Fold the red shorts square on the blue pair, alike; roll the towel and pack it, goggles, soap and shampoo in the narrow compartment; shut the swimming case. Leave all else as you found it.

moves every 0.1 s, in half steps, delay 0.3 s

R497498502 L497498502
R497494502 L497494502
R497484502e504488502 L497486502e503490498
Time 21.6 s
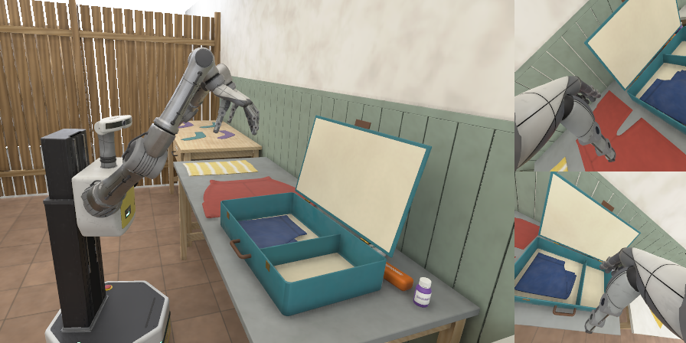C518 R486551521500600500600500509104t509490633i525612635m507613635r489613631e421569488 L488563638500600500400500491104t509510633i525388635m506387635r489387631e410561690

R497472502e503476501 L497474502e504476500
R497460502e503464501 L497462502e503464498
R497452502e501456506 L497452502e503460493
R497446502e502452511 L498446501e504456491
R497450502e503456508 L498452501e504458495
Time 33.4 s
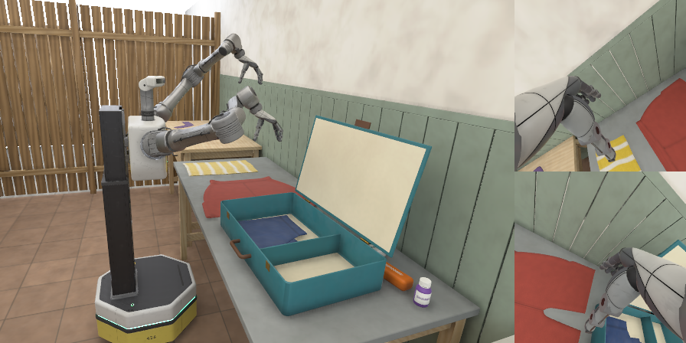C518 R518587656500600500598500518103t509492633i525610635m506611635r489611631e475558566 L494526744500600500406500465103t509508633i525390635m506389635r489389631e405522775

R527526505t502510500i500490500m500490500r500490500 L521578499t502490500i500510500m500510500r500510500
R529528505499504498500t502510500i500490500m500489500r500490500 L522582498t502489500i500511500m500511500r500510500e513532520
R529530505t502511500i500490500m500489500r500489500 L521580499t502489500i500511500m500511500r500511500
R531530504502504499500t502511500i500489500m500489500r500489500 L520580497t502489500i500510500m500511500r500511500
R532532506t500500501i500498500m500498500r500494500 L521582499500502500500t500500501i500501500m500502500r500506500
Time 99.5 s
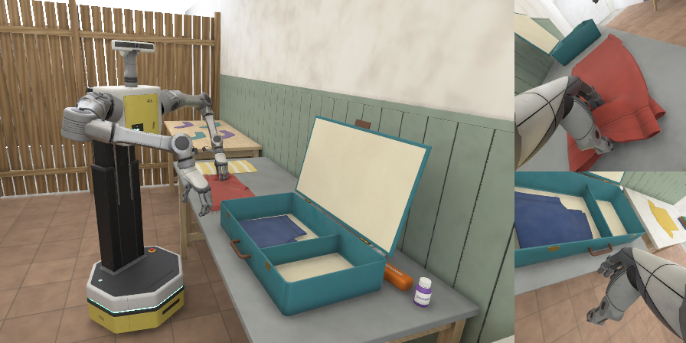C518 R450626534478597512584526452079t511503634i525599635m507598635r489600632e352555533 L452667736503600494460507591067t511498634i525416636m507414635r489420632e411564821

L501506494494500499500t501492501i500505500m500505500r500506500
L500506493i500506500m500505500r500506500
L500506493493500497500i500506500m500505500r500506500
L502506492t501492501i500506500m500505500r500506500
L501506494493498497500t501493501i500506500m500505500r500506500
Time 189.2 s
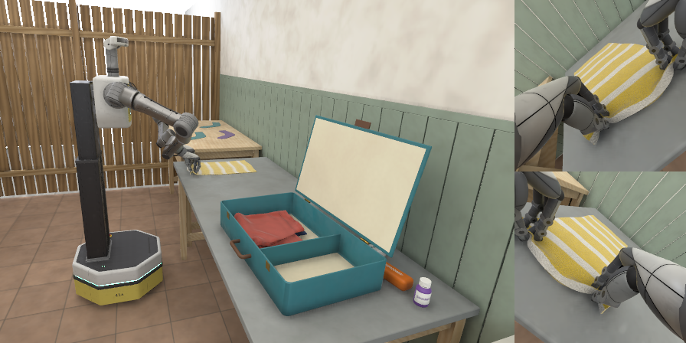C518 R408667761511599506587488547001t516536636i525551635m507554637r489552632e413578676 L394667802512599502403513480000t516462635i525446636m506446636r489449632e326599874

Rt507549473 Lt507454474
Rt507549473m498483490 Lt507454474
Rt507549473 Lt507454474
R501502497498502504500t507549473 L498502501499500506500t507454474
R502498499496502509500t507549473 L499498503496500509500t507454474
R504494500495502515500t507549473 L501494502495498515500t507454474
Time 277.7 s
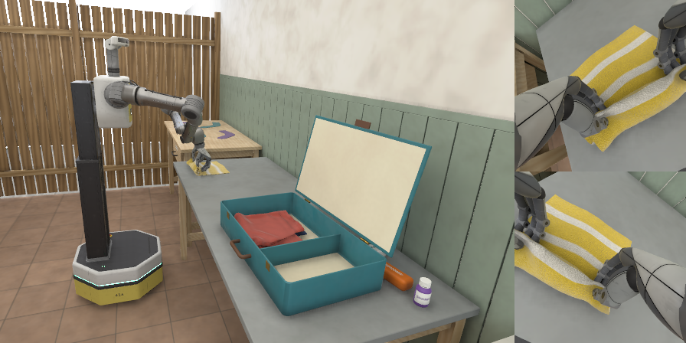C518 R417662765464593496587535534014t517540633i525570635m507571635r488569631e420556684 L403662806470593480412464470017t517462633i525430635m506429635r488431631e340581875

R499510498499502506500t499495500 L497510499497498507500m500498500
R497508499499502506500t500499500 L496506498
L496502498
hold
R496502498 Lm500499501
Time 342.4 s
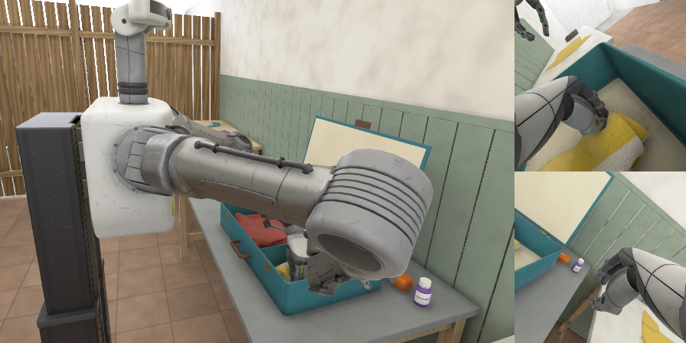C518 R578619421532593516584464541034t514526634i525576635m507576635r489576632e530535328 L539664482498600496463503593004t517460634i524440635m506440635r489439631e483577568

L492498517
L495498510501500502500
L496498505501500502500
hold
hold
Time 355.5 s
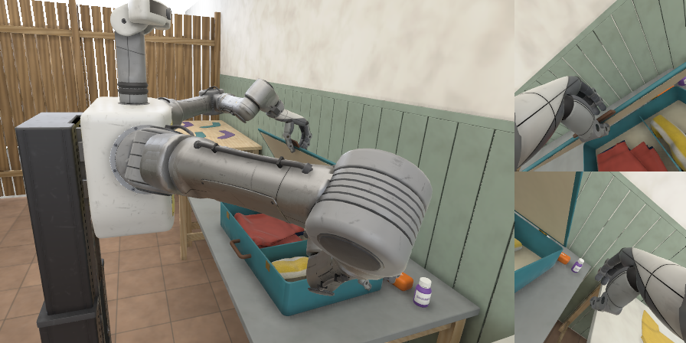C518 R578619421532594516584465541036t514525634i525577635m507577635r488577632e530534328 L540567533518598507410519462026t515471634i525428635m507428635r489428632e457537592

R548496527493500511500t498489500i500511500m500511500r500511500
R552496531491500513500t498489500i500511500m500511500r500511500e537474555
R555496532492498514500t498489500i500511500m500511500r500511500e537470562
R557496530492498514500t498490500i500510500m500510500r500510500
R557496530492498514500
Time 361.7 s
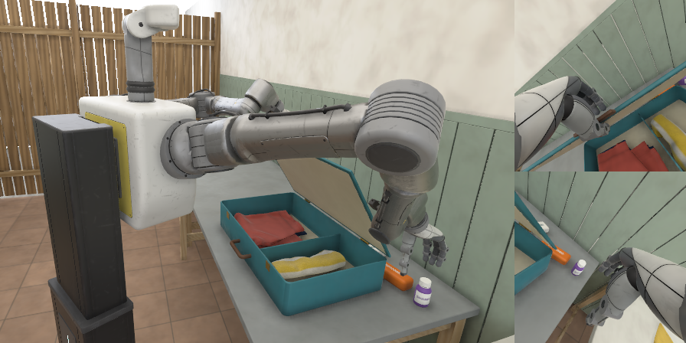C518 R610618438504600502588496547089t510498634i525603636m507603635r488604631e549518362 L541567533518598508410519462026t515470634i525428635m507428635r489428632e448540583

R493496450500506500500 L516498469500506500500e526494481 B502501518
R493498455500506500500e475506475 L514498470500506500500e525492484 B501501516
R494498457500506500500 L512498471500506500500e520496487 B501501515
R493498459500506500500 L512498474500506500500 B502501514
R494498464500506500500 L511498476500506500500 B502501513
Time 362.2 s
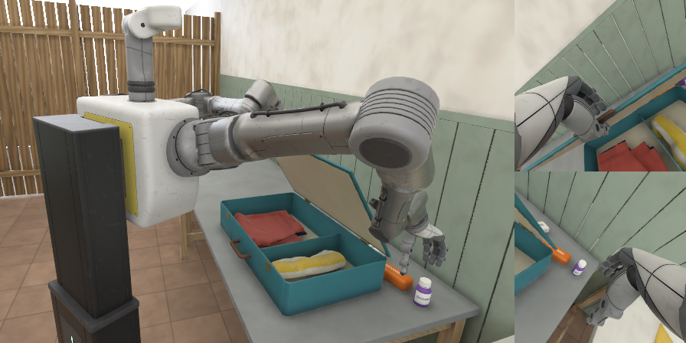C518 R610618438503600501588496547089t510498634i525603636m507603635r488604631e547518364 L541567533518598508410519462026t515470634i525428635m507428635r489428632e445539582

R497498469500504500500 L511498479t500500501 B501501512
R496498472500504500500 L507498481499504498500 B501501510
R495496473500504500500 L505498482499504498500 B501500509
R496496479 L506498487500504500500 B501500508
R497498483500502500500 L505498490t500498500 B500500506
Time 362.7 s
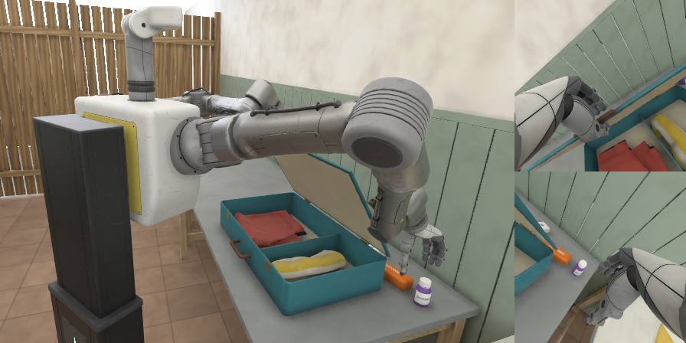C518 R610619439503600502588496547089t510498634i525603636m507603635r488604631e546518365 L540567533518598508410519461027t515471634i525428635m507428635r489428632e444539580

R497498488 L502498492 B500501504
R496498490500502500500 L500498493498502501500 B501500504
R496496493
hold
hold
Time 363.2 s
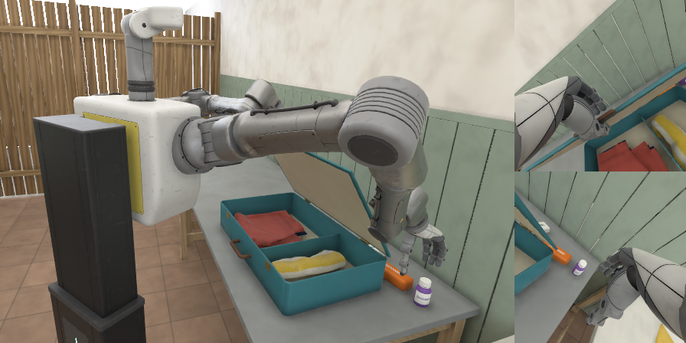C518 R610618439503600502588496547089t510498634i525603636m507603635r488604631e545518366 L540567533518598508410519462026t515471635i525428635m507428635r489428632e443539580

Lt500498499
R497498499
hold
hold
hold
R501496506 L491502494498502497500
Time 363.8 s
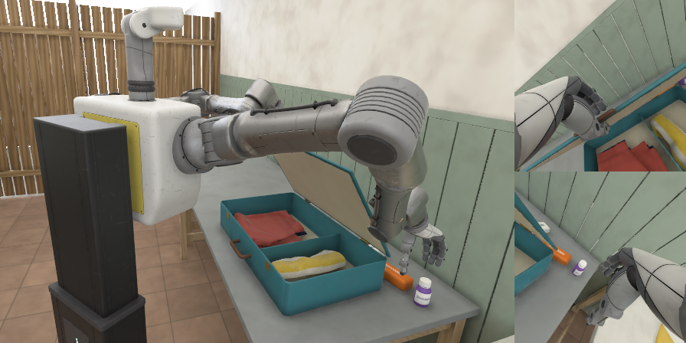C518 R610619439503600502588497547089t510498634i525603636m507603635r488604631e545518366 L540567533517598507410519462025t515470634i525428635m507428635r489428632e443539580

R507498515499500503500 L484506489499504494500
R513498525499500506500e531486535 L479510489497504492500t500500501
R520498532499500506500e538488542 L476514492496506490500
R524498539497500507500e542498544 L473518491495508489500
R526498545497500507500 L470518490494508487500
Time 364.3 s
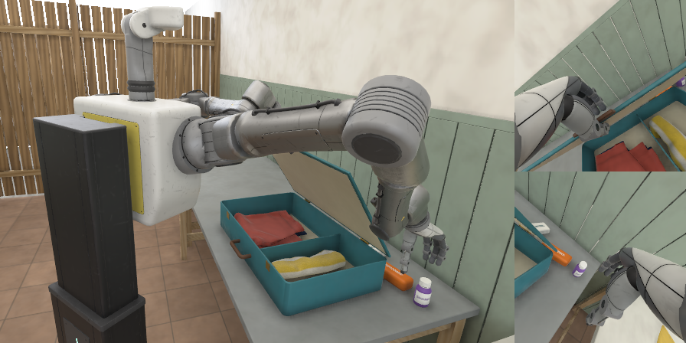C518 R613619442500600501588499547089t510498634i525603636m507603635r488604631e548516370 L538569531523597505410523464026t515470634i525428635m507428635r489428632e441542581

R525500548498500508500 L468522490493508485500t500500499
R524498549498500508500 L466526488493510485500
R521498548499500506500 L465528489493512485500
R518500548498500504500 L462530488492512484500
R515500550498500504500 L462534488494512483500
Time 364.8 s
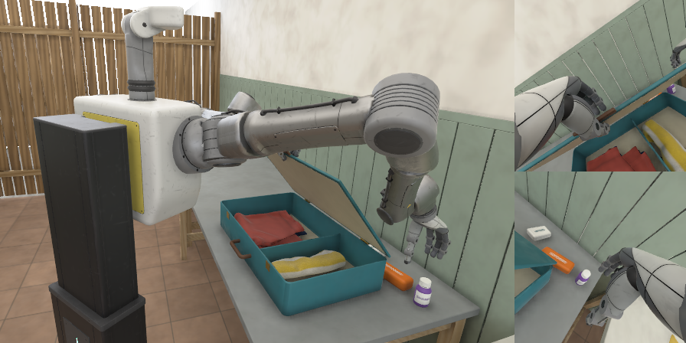C518 R620619454492600500588507547089t510498634i525603636m507603635r488604631e559517381 L531574529534594499410532469026t515471634i525428635m507428635r489428632e432554586

R516502551498500504500 L462536488494514483500t500499500
R515506554498500504500 L464538487494514483500
R513508555498500504500 L465540489494514483500e437568497
R511510552498500504500 L466540491496516482500
R511512552498500504500 L468540490496516482500
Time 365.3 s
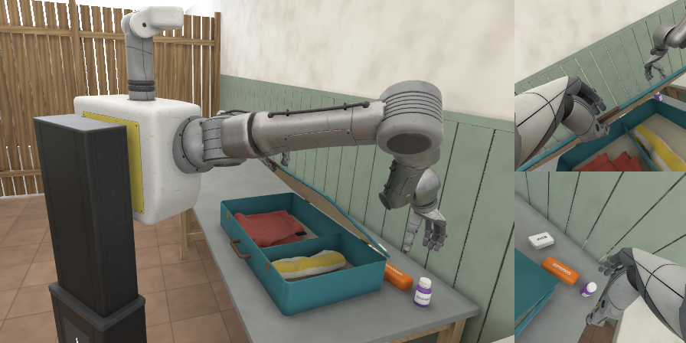C518 R625621468487599498587512547089t510498634i525603636m507603635r488604631e567520393 L522583525548587489414545478027t515471634i525428635m507428635r489428632e416574587

R510512550498500504500 L470542490497514480500
R508514547498500504500 L473542491496514479500
R506518543498500504500 L474540493496514479500t500498500
R504522540498500504500 L475538494496514479500
R503528538 L481536496497512480500
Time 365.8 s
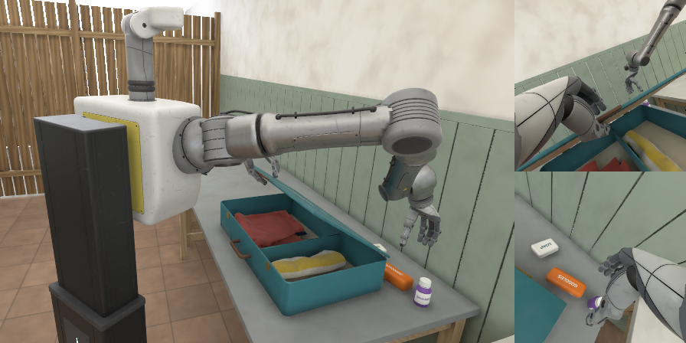C518 R628625482482598495587518547089t510498634i525603636m507603635r488604631e574523407 L515594522561576479421560487027t515471634i525428635m507428635r489428632e397594582

R503534536498500501500 L483532496499510484500
R502538529499500503500 L485530495500506486500
R500536523 L486526497501502487500
R499526517500500500500 L488520496501502490500
R497516511 L491516496500500493500
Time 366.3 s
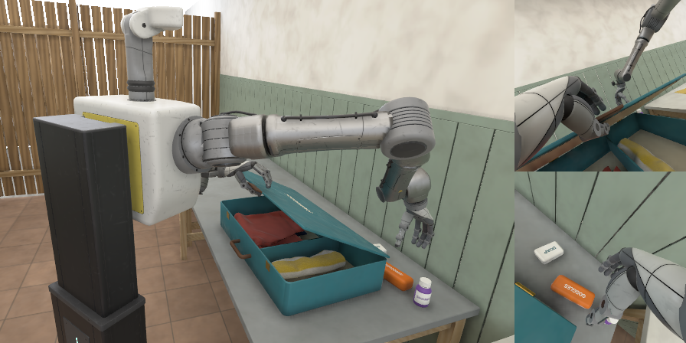C518 R630635493478597494586522547089t510498634i525603636m507603635r488604631e578529420 L510604520571564472432573494026t515470634i525428635m507428635r489428632e382611571

R497506507 L494508499501500497500t500500501
L497502499
Lt500499500
L498498501500500500500
hold
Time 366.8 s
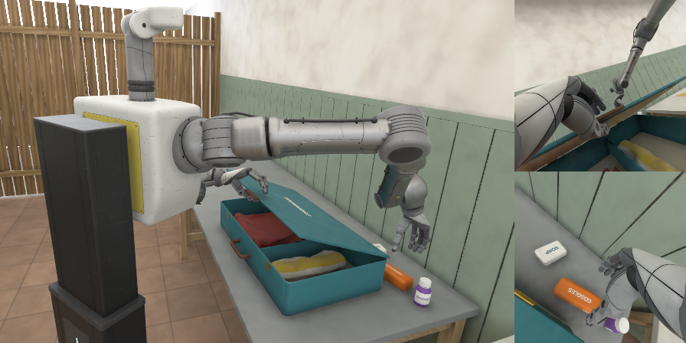C518 R630638495479597493586522547089t510498634i525603636m507603635r488604631e579532424 L509607520574561473435576495027t515471635i525428635m507428635r489428632e377617564

hold
L497498499
hold
Lt500499499
hold
Lt500499499
hold
R496500500
R495506503 Lt500499500
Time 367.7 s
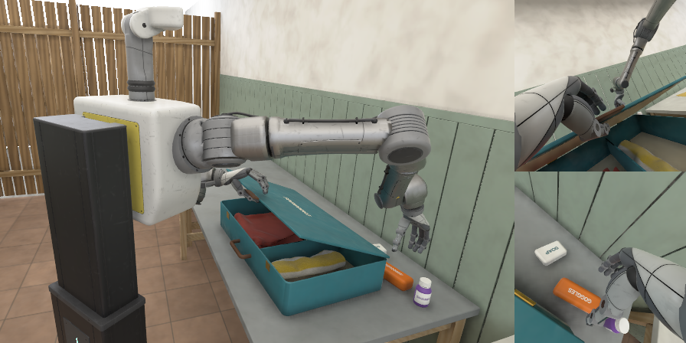C518 R630638495479597494586522547089t510498634i525603636m507603635r488604631e579532424 L509607520574561473435576494026t515470634i525428635m507428635r489428632e377617563

R493514504
R491522508
R492530510
R492536510 Lt500499501
R491542508e504526528
R494542506
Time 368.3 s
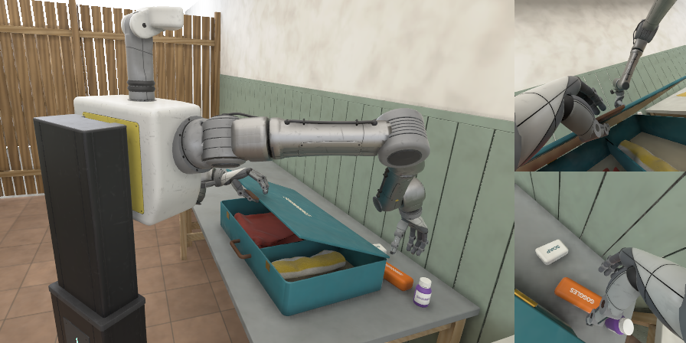C518 R629644497479597493586522547089t510498634i525603636m507603635r488604631e580536427 L509607520574561473435576494026t515470634i525428635m507428635r489428632e377617563

R495540503
R496542500
R497540502500502500500 Lt500497499
R497534502
R496528500
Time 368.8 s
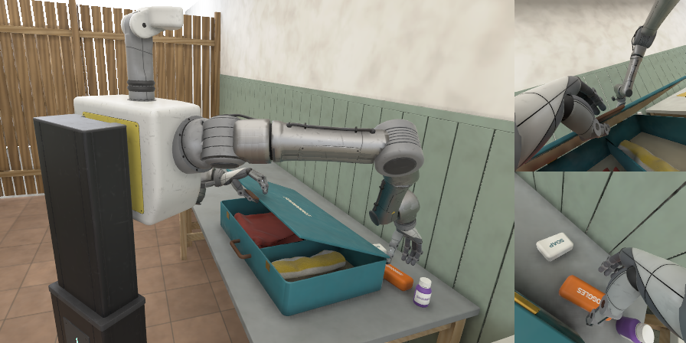C518 R628655498478597493586522547089t510498634i525603636m507603635r488604631e580543432 L509607520574561473435576494027t515471635i525428635m507428635r489428632e377618563

R497518499
R496510500
R497502499
Lt500499500
hold
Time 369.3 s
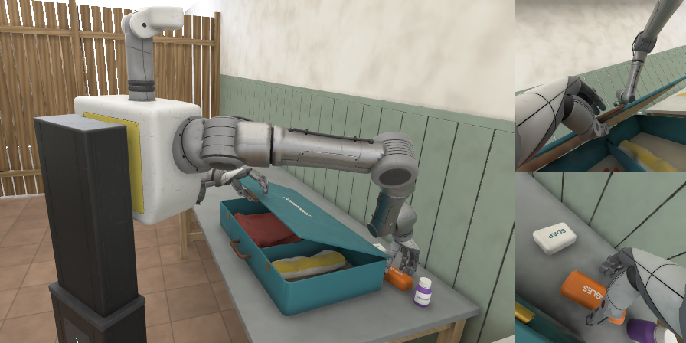C518 R628663499478597493586523546089t510498634i525603636m507603635r488604631e580549434 L509607520574561473435576494025t515470634i525428635m507428635r489428632e377618563

hold
Rt500501500i500497500m500497500r500496500
R494498499498498501500t500503500i500495500m500495500r500495500
Rr500495500 Lt500499500
Ri500496500m500495500r500495500
R497498499t500502500i500495500m500495500r500495500
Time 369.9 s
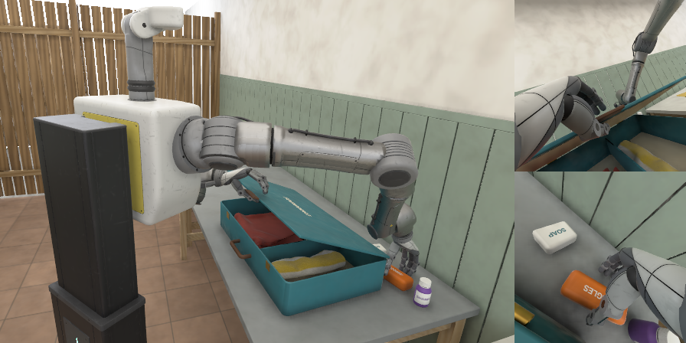C518 R628664499478597493586523546085t510500634i525600636m507601635r488601631e580549434 L509607520574561473435576494026t515470634i525428635m507428635r489428632e377617563

R496500498m500495500r500495500
Rt500502500i500495500m500495500r500495500 Lt500499500
R494498499t500502500i500495500m500495500r500495500
Ri500495500m500495500r500495500
R496498498t500502500i500495500m500495500r500495500
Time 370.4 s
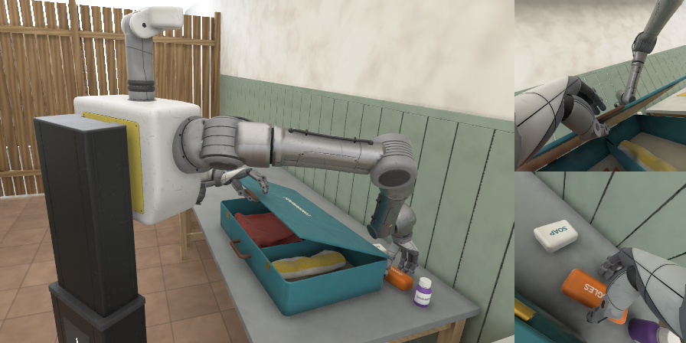C518 R627664498478597492585523547073t511503634i525593635m507592636r488592631e580549434 L509607520574561473435576494026t515470634i525428635m507428635r489428632e377617563

R496498498i500495500m500495500r500495500
R494498499t500502500i500495500m500495500r500495500
R494498499i500495500m500495500r500495500
Rt500502500i500495500m500495500r500495500
R496500498t500503500i500495500m500495500r500495500
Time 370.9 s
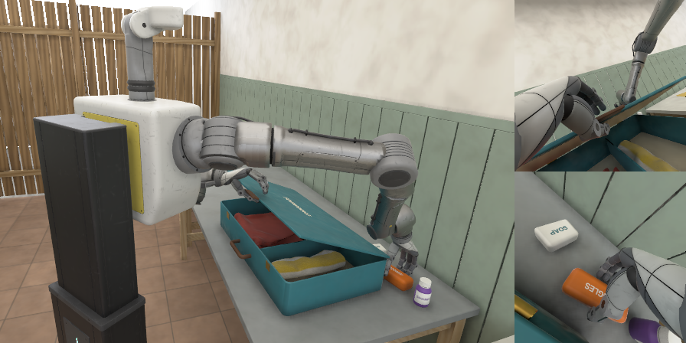C518 R627664498478597493585523547063t511505634i525585636m507585636r489585631e580549434 L509607520574561473435576494026t515471634i525428635m507428635r489428632e377617563

Ri500495500m500495500r500495500
R494498499t500503500i500495500m500495500r500495500
Rt501503500i500495500m500494500r500495500
Rt500499500i500495500m500499500r500495500
Rt500504499i500498499m500499499r500495500
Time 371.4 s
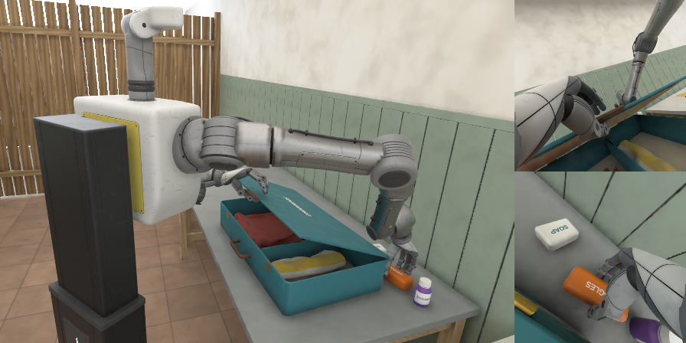C518 R627665498478597492585523547053t512508634i525578636m507578636r489577631e580550434 L509607520574561473435576494026t515471634i525428635m507428635r489428632e377617563

Rt501513499i500496498m500497498r500499500
Rt502522498i499492498m500495498r500498499
Rt501522498i499490498m500494498r500497499
Rt501523498i499487498m500491498
R497496499t501522498 Lt500498500
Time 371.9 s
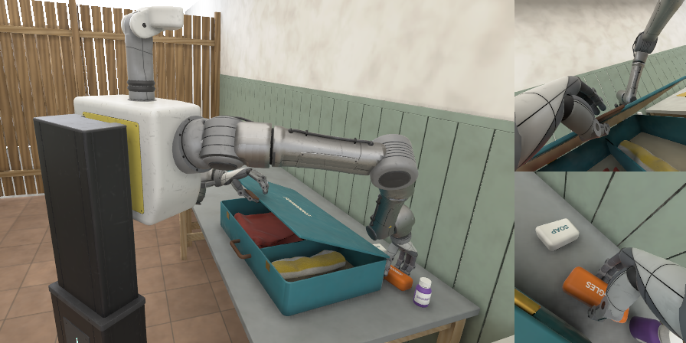C518 R626664498478597492585523547049t512510634i525575635m507576635r489575632e580550433 L509607520574561473435576494026t515471634i525428635m507428635r489428632e377617563

R499488498t501523498
R500478500t501523498
R502464499t501523498
R503452501t501523498
R503442498t501523498e501460497 Le504496507
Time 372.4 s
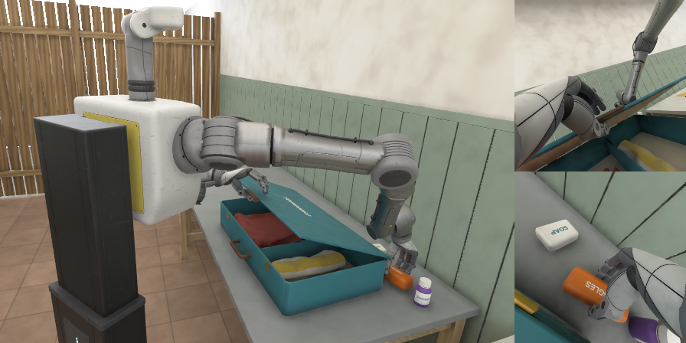C518 R627663498478597493585523547048t512510634i525574636m507575636r489574632e580548433 L509607520574561473435576494026t515471634i525428635m507428635r489428632e377618563

R503438498t501523498
R504434495502498499500t501523498 Lt500498499
R503434493t501523498
R501440490501498497500t501523498
R499450491t501523498 Lt500499500
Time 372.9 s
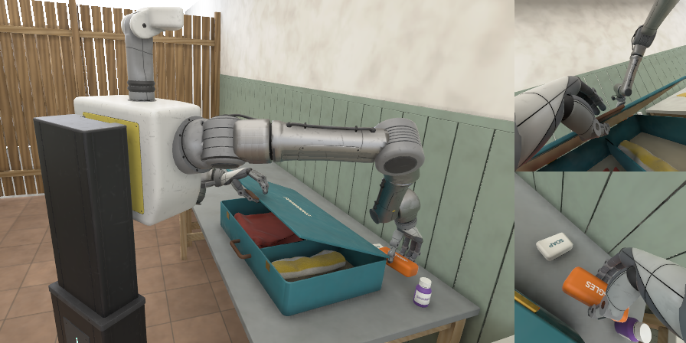C518 R629648498478597493585522547048t512510634i525574636m507575636r489575632e580538429 L509607520574561473435576494026t515470634i525428635m507428635r489428632e377618564

R501462494t501523498 L497498499
R500472496500498500500t501523498
Rt501523498 Lt500499500
Rt501523498
R497496499t501523498
